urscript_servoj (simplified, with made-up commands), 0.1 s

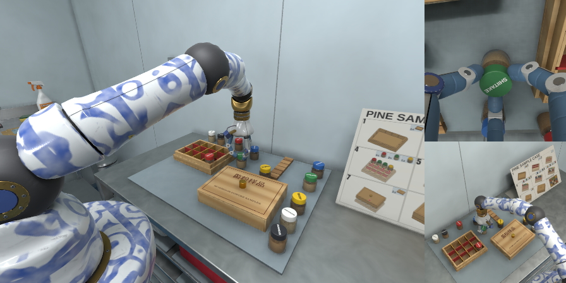R joints 14 67 43 57 -43 69 -35, 675 48 917, 1 -1 -100, 52 85 0, 30, tips 0 -23 147, 20 12 146, -20 12 146. Torso joints 591. Base. Camera 69 -336 1282, 69 61 -39, 65 -76 -5
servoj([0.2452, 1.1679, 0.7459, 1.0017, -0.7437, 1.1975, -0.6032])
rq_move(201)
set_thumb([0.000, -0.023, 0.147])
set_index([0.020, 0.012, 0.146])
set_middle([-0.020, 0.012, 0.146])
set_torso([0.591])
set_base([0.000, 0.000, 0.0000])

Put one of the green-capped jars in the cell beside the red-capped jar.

servoj([0.2534, 1.1302, 0.7559, 1.0102, -0.7244, 1.2189, -0.6002])
rq_move(228)
set_thumb([0.000, -0.014, 0.143])
set_index([0.011, 0.007, 0.142])
set_middle([-0.009, 0.005, 0.141])
